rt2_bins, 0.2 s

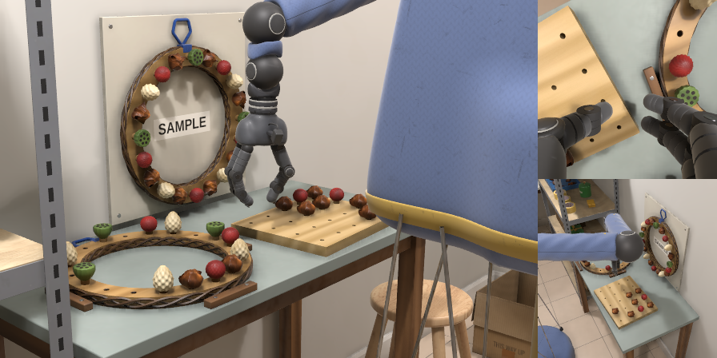R 642 -141 108, 3 3 -100, 44 90 4, 36, tips 0 -30 176, 15 29 178, -15 29 178. Base. Camera -429 1027 546, 65 -72 -25, -74 -67 0

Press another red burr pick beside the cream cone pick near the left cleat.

0 142 86 128 128 129 98 194 128 128 128 128 128 128 128 128 128 128 128 128
